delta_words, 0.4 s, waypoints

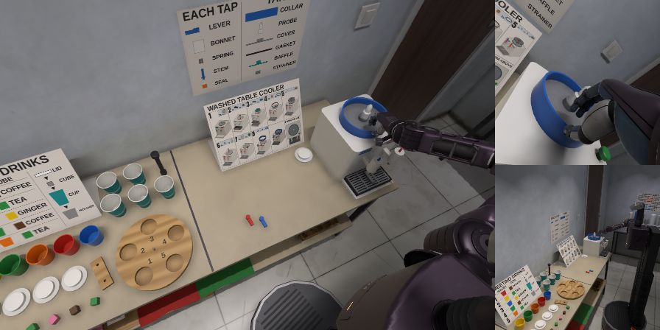R 469 709 608, 1 94 34, -8 -34 94, 20, tips 12 23 104, 19 56 105, 5 56 106, -8 33 56, -18 33 50. Base. Camera 988, 2 85 53, 100 -2 0

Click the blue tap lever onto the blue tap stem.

R up 32 near 1 tipaway 0 open 1t500500500i500500500m500501500r500500500l500500500 B500500500
